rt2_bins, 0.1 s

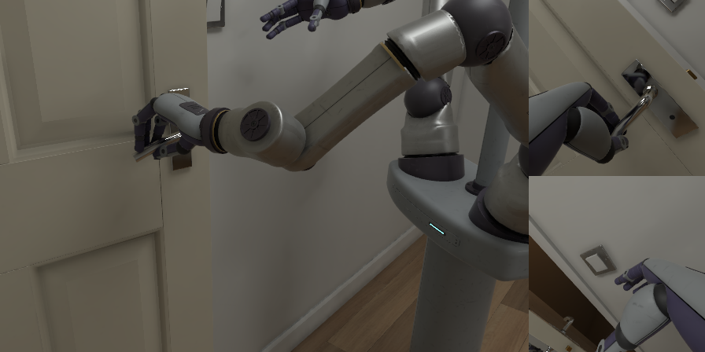R 394 -203 1164, 73 53 -44, 58 -81 -1, 106, tips 16 -12 136, 28 115 137, 5 116 138, -18 116 134. L 707 97 1002, 49 -51 -71, -42 57 -70, 4, tips 17 -40 136, 23 -58 137, 5 -63 138, -12 -57 133. Camera 735 917 1282, -23 -90 -38, -97 24 2

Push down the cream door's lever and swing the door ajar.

0 128 128 128 128 128 128 0 128 128 128 128 128 128 128 128 128 128 128 128 124 143 130 131 121 122 255 128 128 128 128 128 128 128 128 128 128 128 128
